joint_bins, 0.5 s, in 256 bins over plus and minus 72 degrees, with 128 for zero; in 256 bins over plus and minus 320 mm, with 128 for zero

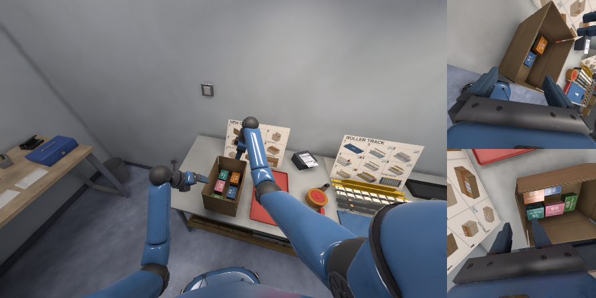R joints 2 40 74 10 -110 -62, 667 -198 239, 7 16 -98, -90 44 1, 42. L joints -9 10 120 26 -104 -162, 508 47 253, 28 -48 -83, -14 -88 46, 94. Torso joints 774. Base. Camera 114 -15 881, 68 -12 -72, -17 -99 0

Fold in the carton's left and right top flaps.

128 129 126 128 129 128 114 112 138 119 108 114 187 254 128 128 128 128
